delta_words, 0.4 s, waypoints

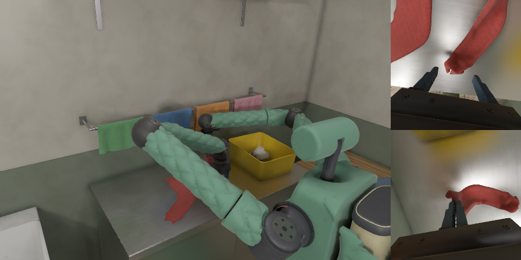R 103 800 1511, 14 99 10, 54 0 -84, 4. L 143 860 1292, 0 100 0, 88 0 48, 81. Base. Camera 948, 1 40 92, 100 -3 0

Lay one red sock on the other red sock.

R left 1 tipaway 0 open 2 L right 3 down 18 away 6 cw 16 open 7 B500500500
